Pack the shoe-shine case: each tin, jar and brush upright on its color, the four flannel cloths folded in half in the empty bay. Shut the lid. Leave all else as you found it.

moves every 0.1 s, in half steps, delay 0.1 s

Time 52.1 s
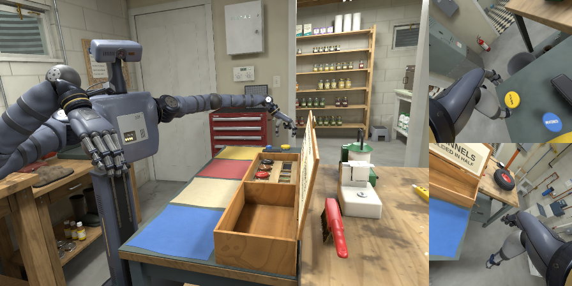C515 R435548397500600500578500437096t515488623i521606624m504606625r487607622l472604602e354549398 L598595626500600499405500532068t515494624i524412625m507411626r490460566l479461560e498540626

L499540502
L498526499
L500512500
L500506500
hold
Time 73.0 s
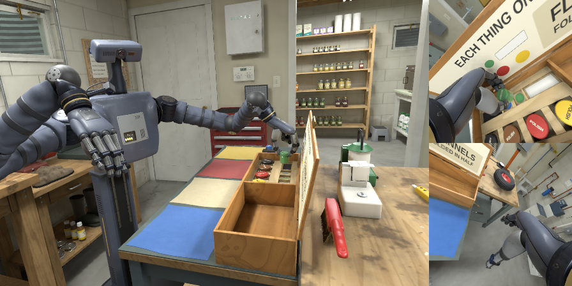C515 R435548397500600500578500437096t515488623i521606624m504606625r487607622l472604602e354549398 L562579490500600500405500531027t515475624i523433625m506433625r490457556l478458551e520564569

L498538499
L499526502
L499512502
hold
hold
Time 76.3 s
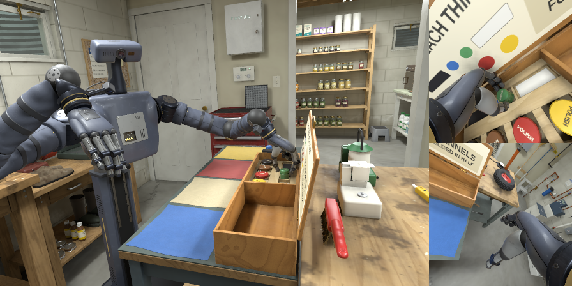C515 R435548397500600500578500437096t515488623i521606624m504606625r487607622l472604602e354549398 L561593489500600500405500531034t514479625i524429625m506432624r490457556l478458551e517570572

hold
Lm500492501
Lm500492501
Lm500491501
L504498500
L504486500m500491501
L505472498m500491501e508482498
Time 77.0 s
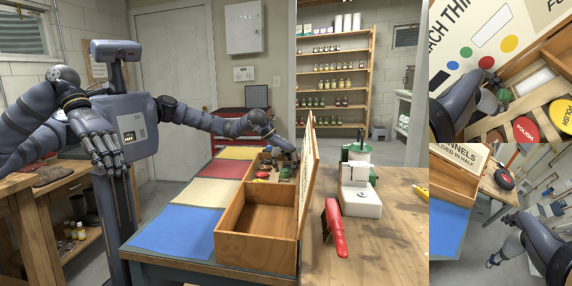C515 R435548397500600500578500437096t515488623i521606624m504606625r487607622l472604602e354549398 L561593489500600500405500531036t514479625i524429625m505429625r490457556l478458551e518569572

L504466497
L500468500m500501500r500502502l500501502
L500478500m500502500
Li500499500m500505499r500502503l500501503
Lt501500499m501504499r500501506
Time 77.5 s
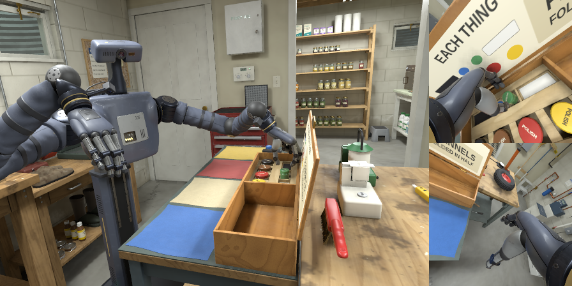C515 R435548397500600500578500437096t515488623i521606624m504606625r487607622l472604602e354549398 L562586489500600500405500531039t514479625i524429625m505423626r490458557l478459552e519566571

Lt501500500l501501505
L499498502t501504500i500495500m501497500r500501504
L496492507t501507500i500492500m500493500r500500502l501501504
L494486515r500500502
L491476525r500500502l500500502
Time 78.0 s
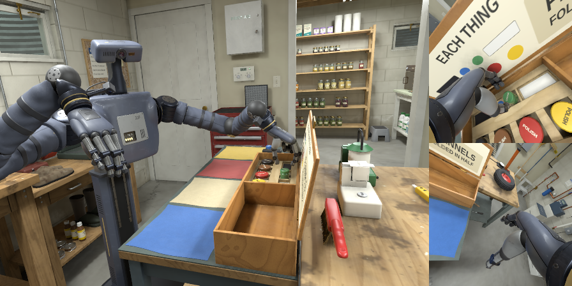C515 R435548397500600500578500437096t515488623i521606624m504606625r487607622l472604602e354549398 L561585490500600500405500531044t515482624i524424625m507423625r490460564l479461558e519566571

L489470537t500502500
L494474554r500500501
L497484569
L502494576500502500500
L507498576
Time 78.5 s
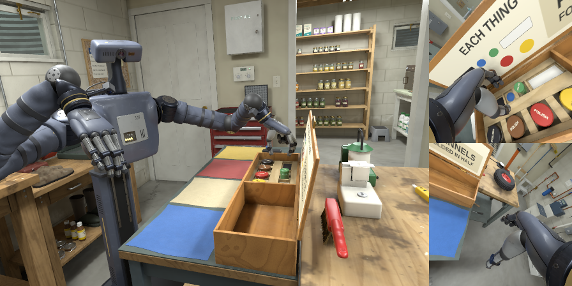C515 R435548397500600500578500437096t515488623i521606624m504606625r487607622l472604602e354549398 L560579502500600500405500531052t515487624i524420625m506420625r490460566l478461559e518563582

L508502574
L508502574500502500500
L508502574
L507502576502502501500
L507502576
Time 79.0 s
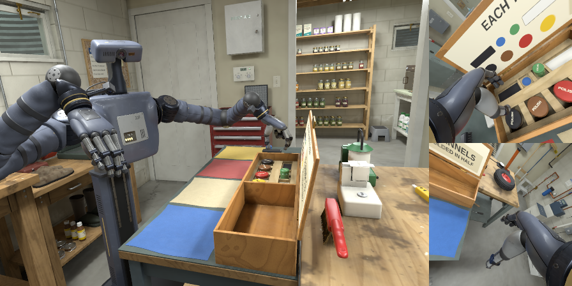C515 R435548397500600500578500437096t515488623i521606624m504606625r487607622l472604602e354549398 L562579523500600499406501533052t515487624i524420625m506420625r490460566l478461560e512559603

L508502574500502500500
L506502574
L507502576
L507500576500502500500
L508500574
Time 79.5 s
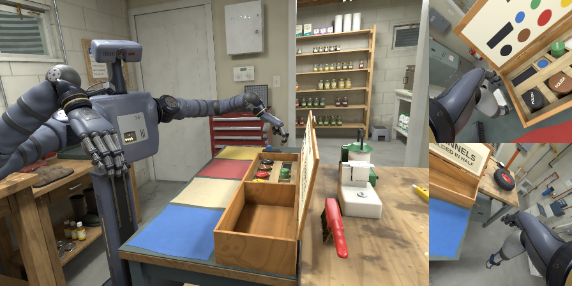C515 R435548397500600500578500437096t515488623i521606624m504606625r487607622l472604602e354549398 L564580546500600500406500535052t515487624i524420625m506420625r490460566l478461560e499540625

L508502574e452416538
L508502574500502500500
L507502576
L507504576
L507502576500502500500
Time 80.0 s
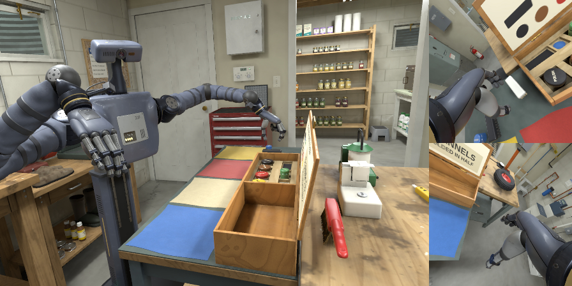C515 R435548397500600500578500437096t515488623i521606624m504606625r487607622l472604602e354549398 L566581567500600500407500536052t515487624i524420625m506420625r490460566l478461560e486520633

L508502574
L508502574500502500500
L507502576
L507502576
L508502574500502500500
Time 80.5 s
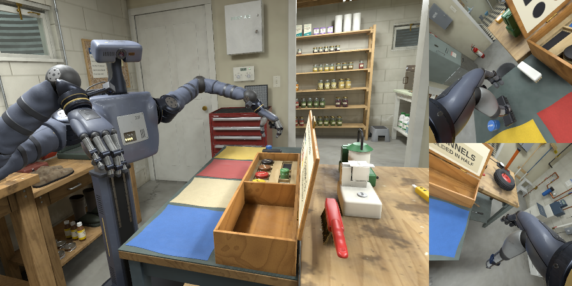C515 R435548397500600500578500437096t515488623i521606624m504606625r487607622l472604602e354549398 L568581588500600500407500538052t515487624i524420625m506420625r490460566l478461560e477513636

L508502574
L508502574500502500500
L508504574
L506510574502502501500
L505528562
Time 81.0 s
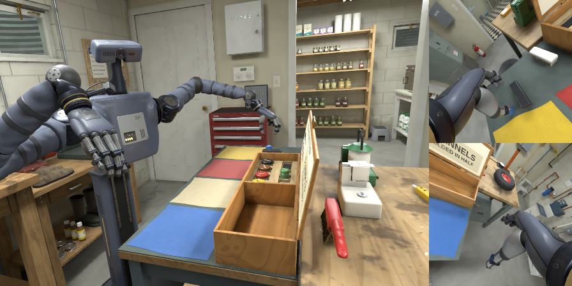C515 R435548397500600500578500437096t515488623i521606624m504606625r487607622l472604602e354549398 L570582606501600499408501539052t515487624i524420625m506420625r490460566l478461560e474515638

L506546548
L504552527
L501550507
L500540500
L500526500
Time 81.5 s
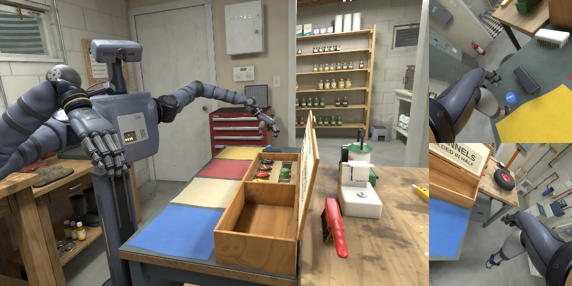C515 R435548397500600500578500437096t515488623i521606624m504606625r487607622l472604602e354549398 L571594617500600500408500540052t515487624i524420625m506420625r490460566l478461560e476521639

L500512500
hold
hold
hold
L500504500
L500510500
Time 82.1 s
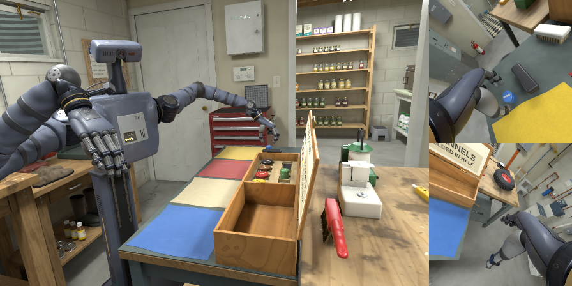C515 R435548397500600500578500437096t515488623i521606624m504606625r487607622l472604602e354549398 L571597617500600500408500540052t515487624i524420625m506420625r490460566l478461560e476522639

L500516500
L500522500500502500500
L500524500
L500524500
L500518500
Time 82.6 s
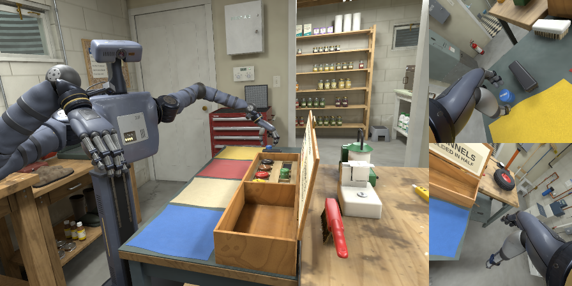C515 R435548397500600500578500437096t515488623i521606624m504606625r487607622l472604602e354549398 L571602617500600500409500540052t515487624i524420625m506420625r490460566l478461560e478524638

L500512500
L500506500
hold
hold
Lt500495500i500504500m500504500
Lt500488500i500512500m500512500
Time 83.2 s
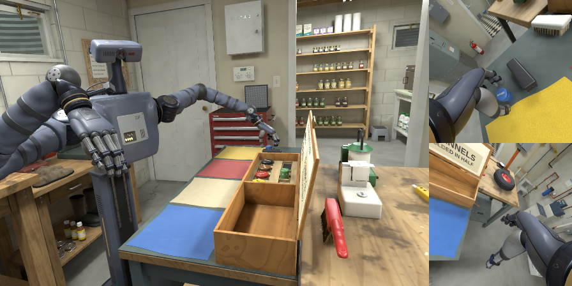C515 R435548397500600500578500437096t515488623i521606624m504606625r487607622l472604602e354549398 L571605617500600500409500540052t515487624i524420625m506420625r490460566l478461560e478524638

Lt500488500
Lt500489500i500511500m500512500
Lt500500499i500499500m500500499
Lt500497499i499500500m500501499r500500498l501500499
Lt501491497i499502499m500503498r500500497l501500497
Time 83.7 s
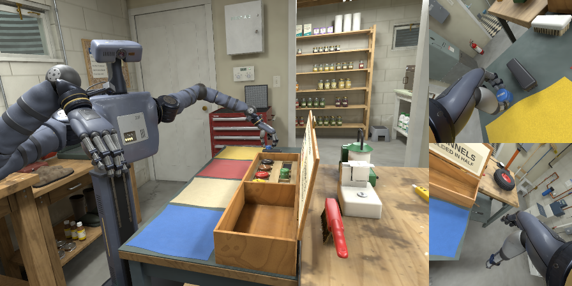C515 R435548397500600500578500437096t515488623i521606624m504606625r487607622l472604602e354549398 L571605617500600500409500540031t515477624i524431625m506430625r490460566l478461560e478524638

Lt501489498i499504499
Lt501488498i500507499m500508498r500500497l501500497
Lr500500497l501500498
Lm500508498l500500498
Lt500488497i499506498r500500497l500500498
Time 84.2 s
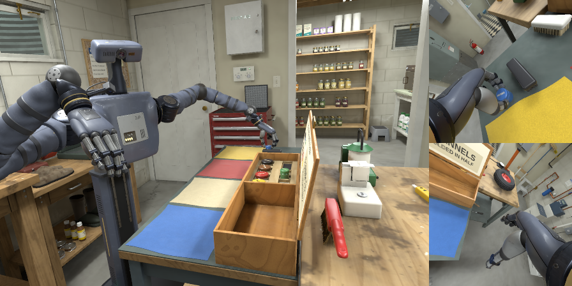C515 R435548397500600500578500437096t515488623i521606624m504606625r487607622l472604602e354549398 L571605617500600500408500540027t516474624i524433625m506431625r490460561l479461555e478524638

Ll500500498
L500498500
L500490500t501487497r500499498l500499498
L500478500
L500462500
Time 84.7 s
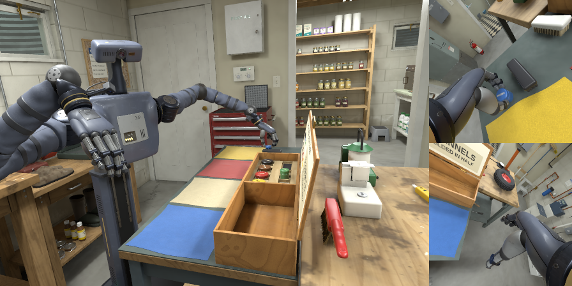C515 R435548397500600500578500437096t515488623i521606624m504606625r487607622l472604602e354549398 L571604617500600500408500540027t515474624i524433625m507431625r490460559l479460553e478524638

L500448500r500499499l500499499
L500436500
L498428499
L498426495r499499499l500499499
L499428486
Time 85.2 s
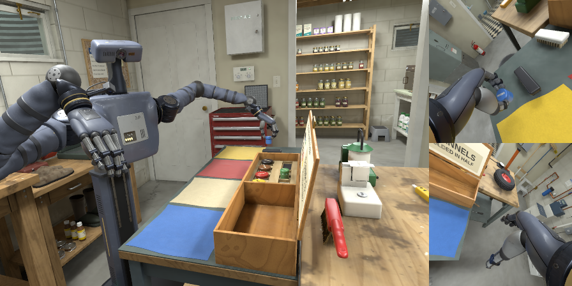C515 R435548397500600500578500437096t515488623i521606624m504606625r487607622l472604602e354549398 L571587617500600500408500540027t515474624i524433625m507431625r490459557l478459551e473519639

L499438468500498500500
L498454449
L496472435498498499500
L496486427
L497496426499498502500
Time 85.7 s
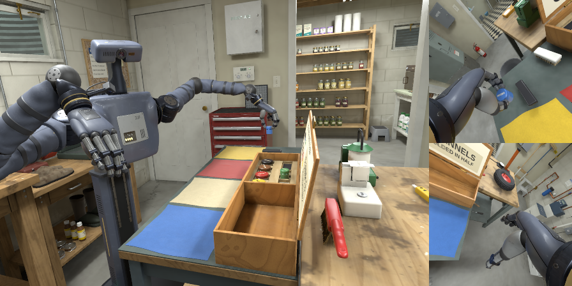C515 R435548397500600500578500437096t515488623i521606624m504606625r487607622l472604602e354549398 L570574604501600500408501539027t515474624i524433625m507431625r490458556l478458551e474514638

L497498426
L498500424500498500500
L496500423e526496485
L495498425e525502486
L495498425498498499500
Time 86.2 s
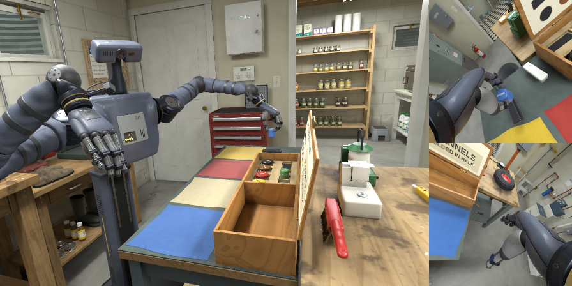C515 R435548397500600500578500437096t515488623i521606624m504606625r487607622l472604602e354549398 L569574583500600500407500537027t515474624i524433625m507431625r490458556l478458551e481514634

L497498426
L497498426
L495500425
L496500423500498500500
L496498423
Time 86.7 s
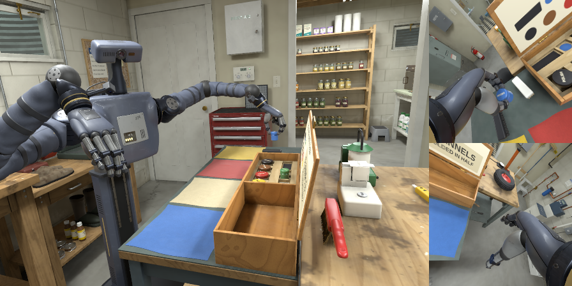C515 R435548397500600500578500437096t515488623i521606624m504606625r487607622l472604602e354549398 L568574563500600500407500536027t515474624i524433625m507431625r490458556l478458551e492527630

L497498426500498500500
L496500427e557616440
L497500426500498500500
L496496423
L494498422
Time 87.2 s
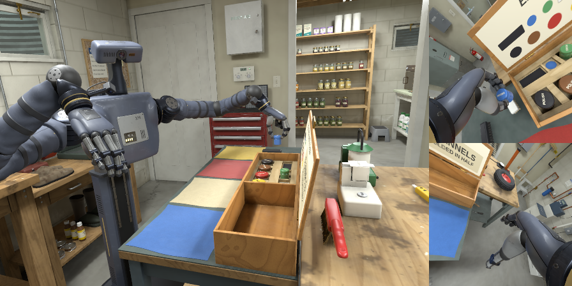C515 R435548397500600500578500437096t515488623i521606624m504606625r487607622l472604602e354549397 L567574542500600499406500534027t515474624i524433625m507431625r490458556l478458551e507554614

L493498424500498500500
L495498425
L497498426
L497500426
L495502425501498498500
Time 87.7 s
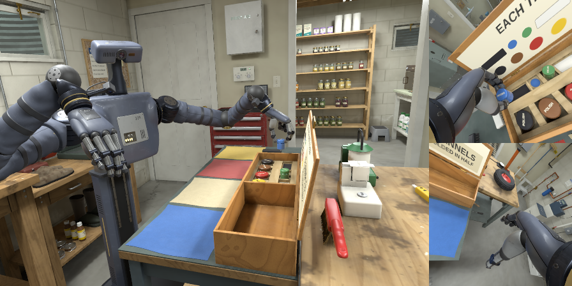C515 R435548397500600500578500437096t515488623i521606624m504606625r487607622l472604602e354549397 L566573523500600499406500533027t515474624i524433625m507431625r490458556l478458551e514561597

L495504425
L497518433500498500500
L498536444
L496546469
L498548490
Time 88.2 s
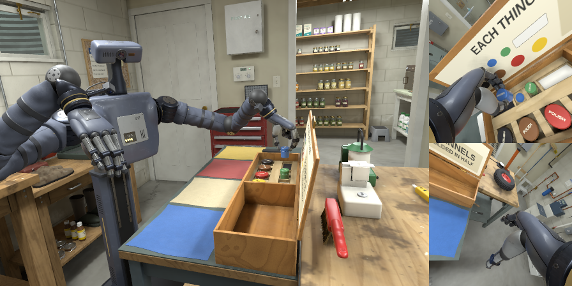C515 R435548397500600500578500437096t515488623i521606624m504606625r487607622l472604602e354549398 L565579503500600500405500532027t515474624i524433625m507431625r490458556l478458551e518567579

L498540499
L499526502
L500512500
hold
L500500500
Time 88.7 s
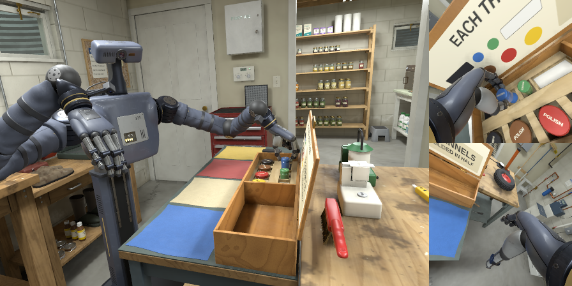C515 R435548397500600500578500437096t515488623i521606624m504606625r487607622l472604602e354549398 L565586502500600500405500532027t515474624i524433625m507431625r490458556l478458551e516570581

hold
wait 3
L500502500
L500504500
L500506500
L500508500
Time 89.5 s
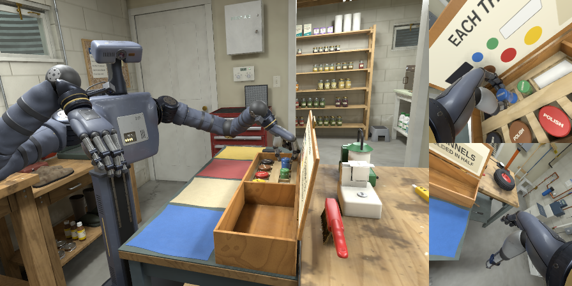C515 R435548397500600500578500437096t515488623i521606624m504606625r487607622l472604602e354549398 L565587502500600500405500532027t515474624i524433625m507431625r490458556l478458551e516570581

L500510500
L500510500500498500500
L500510500
L500510500
L500510500
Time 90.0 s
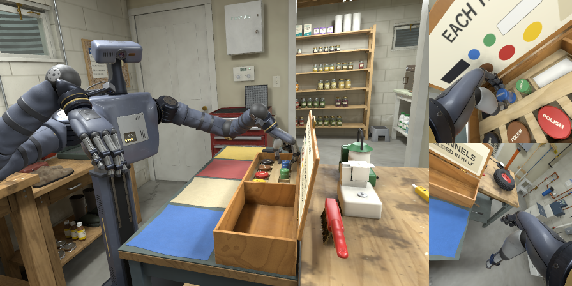C515 R435548397500600500578500437096t515488623i521606624m504606625r487607622l472604602e354549398 L565590502500600500405500531027t515474624i524433625m507431625r490458556l478458551e516571581

L500510500
L500510500
L500508500
L500506500
hold
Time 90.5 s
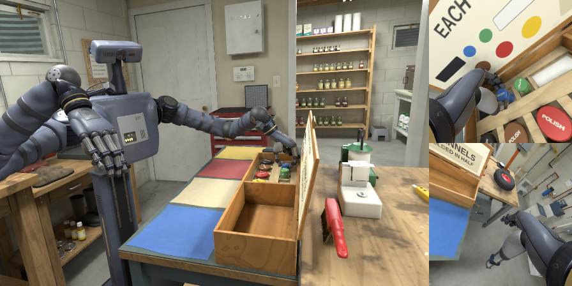C515 R435548397500600500578500437096t515488623i521606624m504606625r487607622l472604602e354549398 L566593502500600500405500531027t515474624i524433625m507431625r490458556l478458551e515572581

Lt502487497i499505500m499508498r500499499
L500500500
hold
hold
L497500501t500491498i500503499m500505498
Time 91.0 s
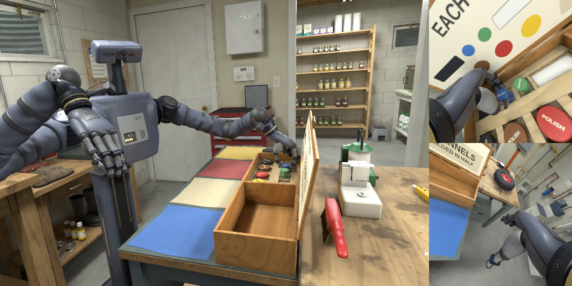C515 R435548397500600500578500437096t515488623i521606624m504606625r487607622l472604602e354549398 L566593502500600500405500531027t516474624i523433626m506432625r490457556l478458551e515572582

Lt500498500i500501500m500501500
L496500503t500501500i500499500m500499500
L496498503t500502500i500497500m500498500
L497496501t500503500i500496500m500496500
L500494500t500503500
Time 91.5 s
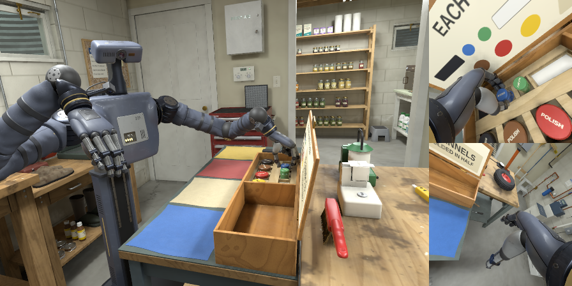C515 R435548397500600500578500437096t515488623i521606624m504606625r487607622l472604602e354549398 L565593503500600500405500531031t516477624i523430626m506430626r490457555l478458551e515572582

L500490500t500502500i500496500r500501502l500501501
L500486500t499501500i500498500l501503503
L500480500r500501505l500501504
L500476500m501500500l501502504
L500476500i500501500r500501507l501501506
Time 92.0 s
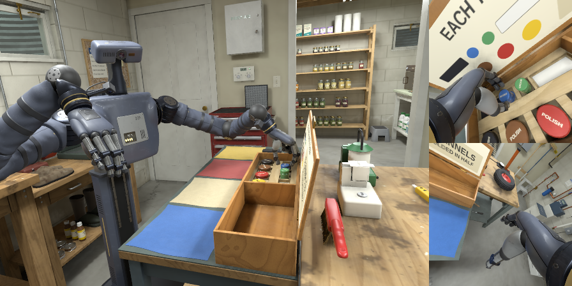C515 R435548397500600500578500437096t515488623i521606624m504606625r487607622l472604602e354549398 L565590503500600500405500531037t516479624i524426626m506427626r490458558l478460553e516571581

L500480500r500501505
L500488500r500501504
hold
Lr500500501l500500501
hold
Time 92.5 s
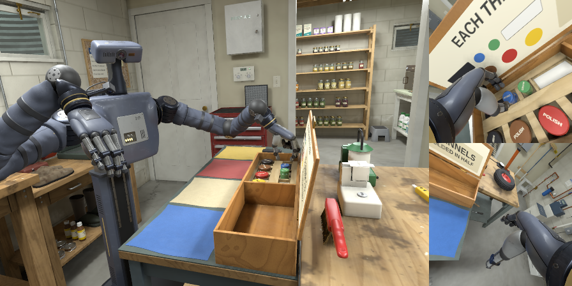C515 R435548397500600500578500437096t515488623i521606624m504606625r487607622l472604602e354549398 L565586503500600500405500531037t515479624i524427626m507427626r490460566l479461560e516570580

L499500502t500504500i500496500m500497500
L496494507500504500500t500507500i500493500m500494500
L494486515500508500500
L494476528501514498500
L493470539499518497500e493478551
L494476545498522499500
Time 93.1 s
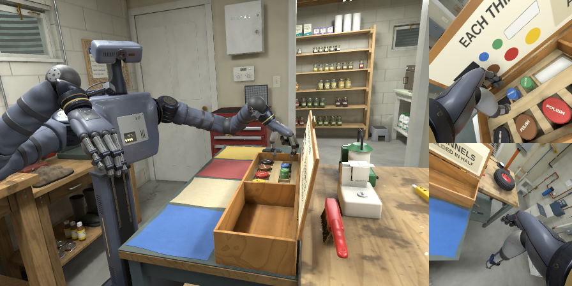C515 R435548397500600500578500437096t515488623i521606624m504606625r487607622l472604602e354549398 L564581508501600500409501540050t515486624i524421626m507421626r490460566l479461560e516567588

L498484546498526499500
L500492538498530499500
L502494530498530499500
L504496531498530499500
L504498534498530499500
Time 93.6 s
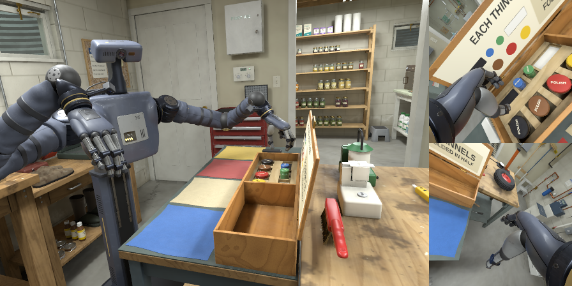C515 R435548397500600500578500437096t515488623i521606624m504606625r487607622l472604602e354549398 L564578518502600498423503564050t515486624i524421626m507421626r490460566l479461560e511562602

L503500536498530499500
L503500536498530499500
L505500537498530499500
L505500537498530499500
L506500535498530499500
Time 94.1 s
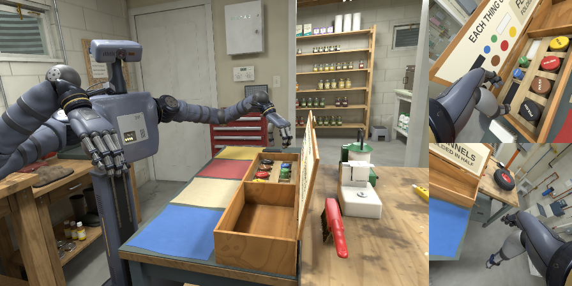C515 R435548397500600500578500437096t515488623i521606624m504606625r487607622l472604602e354549398 L565578528503600496445505583050t515486624i524421626m507421626r490460566l479461560e507558612

L508500536498530499500
L511502535496530498500
L512502536498530499500
L514504537500530500500
L518504539498530499500
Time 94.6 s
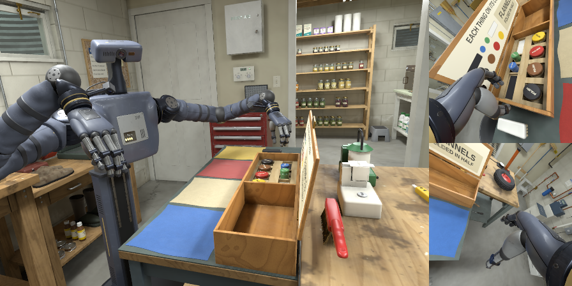C515 R435548397500600500578500437096t515488623i521606624m504606625r487607622l472604602e354549398 L568579538502600493471507595050t515486624i524421626m507421626r490460566l479461560e506556614

L519504540497530501500
L520504538499530502500
L521506536500530500500
L521510534498530499500
L519512528498530499500
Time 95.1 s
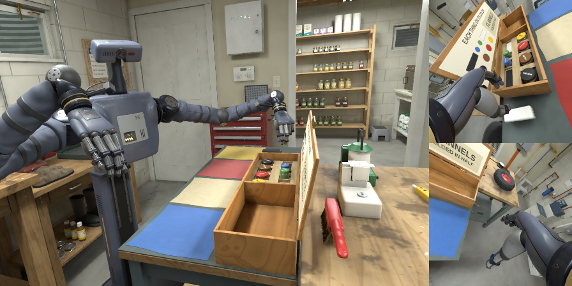C515 R435548397500600500578500437096t515488623i521606624m504606625r487607622l472604602e354549398 L574581549500600490499510600050t515486624i524421626m507421626r490460566l479461560e509558608

L516516525498530499500
L515532524500520500500
L513550523500510500500
L508556515
L502554505
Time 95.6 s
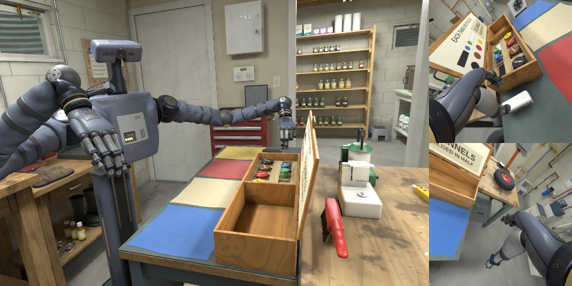C515 R435548397500600500578500437096t515488623i521606624m504606625r487607622l472604602e354549398 L577591554498599489515511598050t515486624i524421626m507421626r490460566l479461560e512561603

L500540500
L500526500
L500512500
hold
hold
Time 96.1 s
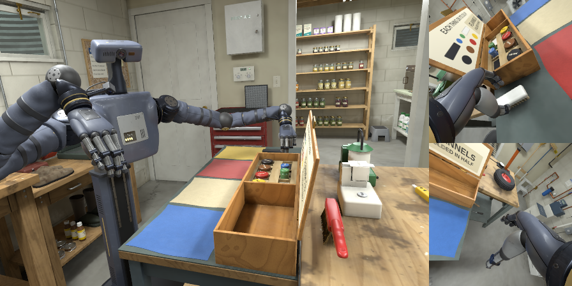C515 R435548397500600500578500437096t515488623i521606624m504606625r487607622l472604602e354549398 L577597554498599489515511598050t515486624i524421626m507421626r490460566l479461560e511563602

L500504500
L500512500
L500520500
L500524500
L500526500
L500526500503502499500
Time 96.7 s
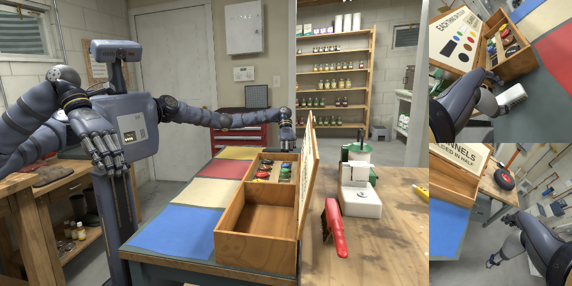C515 R435548397500600500578500437096t515488623i521606624m504606625r487607622l472604602e354549398 L577602555498599489515511598050t515486624i524421626m507421626r490460566l479461560e510565602

L500522500
L498514499500500500500
hold
hold
hold
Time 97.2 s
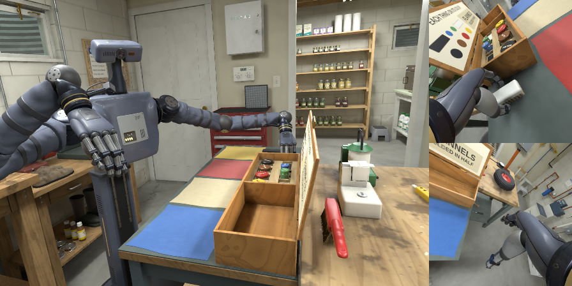C515 R435548397500600500578500437096t515488623i521606624m504606625r487607622l472604602e354549398 L577606555498600490515510598050t515486624i524421626m507421626r490460566l479461560e510566602

hold
Lt500490500i500509500m500509500
Lt500487500i500513500m500513500
Lt500487500i500513500m500513500
Lt500499499i500502499m500501499
Lt500493498i499503498m499502498r500500499l500500498
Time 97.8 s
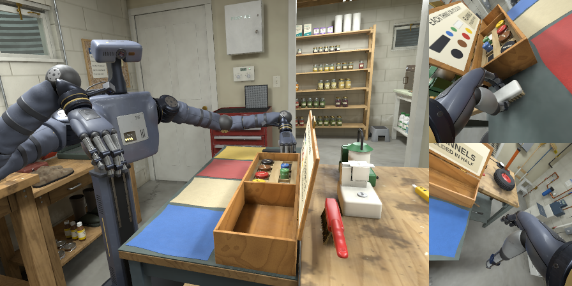C515 R435548397500600500578500437096t515488623i521606624m504606625r487607622l472604602e354549398 L577606554498600490515510598033t515478625i524430626m507431627r490460566l479461560e510566602

Lt501485496i499505498m499505497r500500497l501500497
Lt501483496i499507498m499507497
Lt501483496i499508498m500508497r500500497l501499497
Li499509498r500500497
Lm500508498l501499498
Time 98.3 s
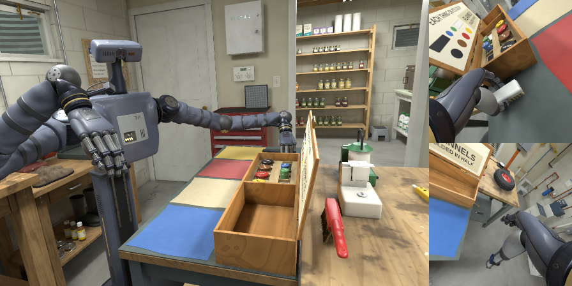C515 R435548397500600500578500437096t515488623i521606624m504606625r487607622l472604602e354549398 L577606555498600490515510598031t515477624i523430625m506430625r490460562l479460556e510566602

Lr500500497l500500498
hold
Lr500499497l500500498
L500494500
L500486500
